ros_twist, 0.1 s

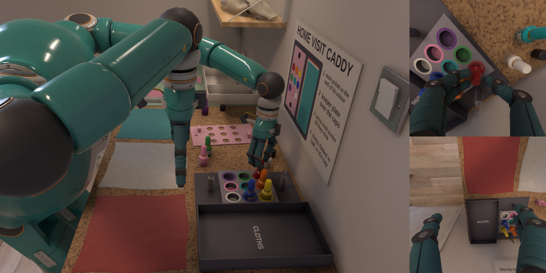R 353 -263 1051, 0 0 -100, 0 100 0, 126, tips 0 -75 146, 12 74 147, -12 74 147. L 592 -18 857, 2 -3 -100, 71 70 -1, 25, tips 0 22 146, 12 -20 147, -12 -20 147. Base. Camera 354 -786 1411, 7 85 -52, 100 -7 3

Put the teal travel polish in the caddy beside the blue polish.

right_twist: {linear: {x: 0.000, y: 0.000, z: 0.000}, angular: {x: 0.00, y: 0.00, z: 0.00}}
right_gripper: {position: 0.126}
right_thumb: {thumb_x: 0.000, thumb_y: 0.000, thumb_z: 0.000}
right_index: {index_x: 0.000, index_y: 0.000, index_z: 0.000}
right_middle: {middle_x: 0.000, middle_y: 0.000, middle_z: 0.000}
left_twist: {linear: {x: 0.002, y: 0.004, z: 0.077}, angular: {x: 0.00, y: 0.00, z: 0.00}}
left_gripper: {position: 0.032}
left_thumb: {thumb_x: 0.000, thumb_y: 0.000, thumb_z: 0.000}
left_index: {index_x: 0.000, index_y: 0.000, index_z: 0.000}
left_middle: {middle_x: 0.000, middle_y: 0.000, middle_z: 0.000}
cmd_vel: {linear: {x: 0.000, y: 0.000}, angular: {z: 0.00}}
